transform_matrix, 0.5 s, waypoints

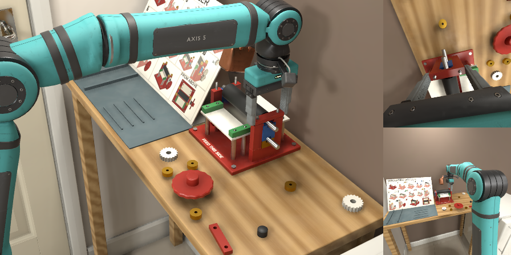R 744 -133 126, 0 0 -100, -99 11 0, 80. Base. Camera -31 -902 837, 49 66 -57, 81 -59 0
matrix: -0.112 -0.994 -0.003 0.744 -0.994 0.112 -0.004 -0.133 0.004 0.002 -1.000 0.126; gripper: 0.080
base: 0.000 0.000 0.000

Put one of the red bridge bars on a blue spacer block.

matrix: -0.112 -0.994 -0.002 0.745 -0.994 0.112 -0.004 -0.132 0.004 0.002 -1.000 0.125; gripper: 0.095
base: 0.000 -0.001 0.001
